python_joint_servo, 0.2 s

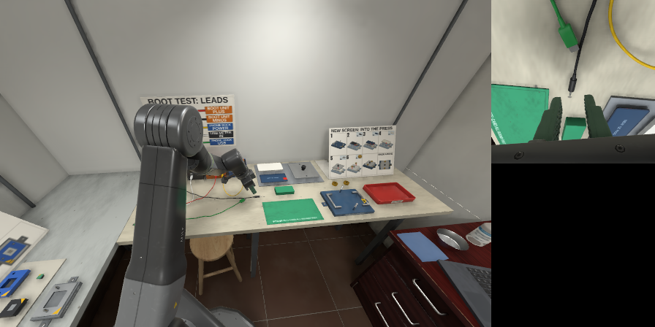R joints 68 46 85 -33 41 84, 156 -593 71, -26 -32 -91, 78 -62 0, 27. Torso joints 460. Base. Camera -124 -77 666, 43 -68 -60, -85 -53 0
arm.servo_j([1.183, 0.810, 1.477, -0.572, 0.724, 1.467])
arm.gripper.move(0.027)
torso.move(0.460)
base.move(0.000, 0.000, 0.000)

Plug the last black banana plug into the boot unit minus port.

arm.servo_j([1.189, 0.840, 1.458, -0.579, 0.727, 1.503])
